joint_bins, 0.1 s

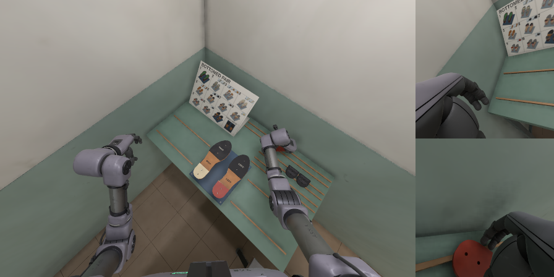R joints 21 11 56 -28 -78 94, 495 -481 829, -1 0 -100, -3 -100 0, 58, tips 15 10 125, 24 83 125, 5 84 125, -11 40 66, -27 38 60. L joints 1 16 134 13 -97 11, 430 310 1058, 0 0 -100, -100 0 0, 63, tips 15 -7 124, 24 -86 125, 5 -86 125, -11 -40 66, -27 -38 59. Torso joints 563. Base. Camera 218 -2 1652, 39 -2 -92, -4 -100 0

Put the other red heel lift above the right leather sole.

128 128 128 128 128 128 154 128 128 128 128 128 128 128 128 128 128 128 128 128 128 128 128 128 128 128 128 128 170 128 128 128 128 128 128 128 128 128 128 128 128 128 128 128 128 128 128 128
